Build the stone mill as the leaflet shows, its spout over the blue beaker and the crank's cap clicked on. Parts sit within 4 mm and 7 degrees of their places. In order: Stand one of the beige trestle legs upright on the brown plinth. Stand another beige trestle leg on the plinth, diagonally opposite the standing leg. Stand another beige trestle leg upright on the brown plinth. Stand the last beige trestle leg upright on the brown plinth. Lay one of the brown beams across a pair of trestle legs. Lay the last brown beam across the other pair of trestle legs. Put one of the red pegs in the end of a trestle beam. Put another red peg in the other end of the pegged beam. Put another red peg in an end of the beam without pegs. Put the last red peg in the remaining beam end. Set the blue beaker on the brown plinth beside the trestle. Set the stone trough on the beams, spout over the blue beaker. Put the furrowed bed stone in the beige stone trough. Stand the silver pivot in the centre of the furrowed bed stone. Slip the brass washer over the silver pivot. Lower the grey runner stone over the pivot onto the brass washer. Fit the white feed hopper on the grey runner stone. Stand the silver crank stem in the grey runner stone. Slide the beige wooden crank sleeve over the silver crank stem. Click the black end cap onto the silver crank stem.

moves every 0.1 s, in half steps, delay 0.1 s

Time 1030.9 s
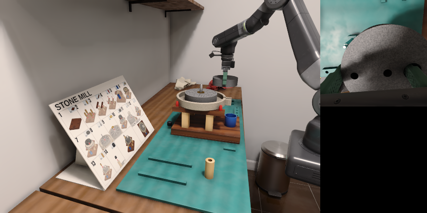C521 R588575542500600500532500595100e613472464

R447458414
R447458414
R447458414
R445458415
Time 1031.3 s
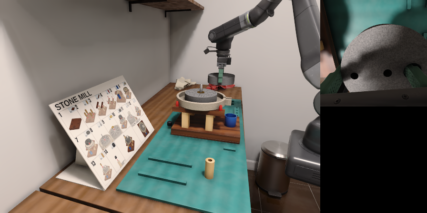C521 R577568523500600500532500595100e613465450

R445458415
R448458416
R447458414
R445458415
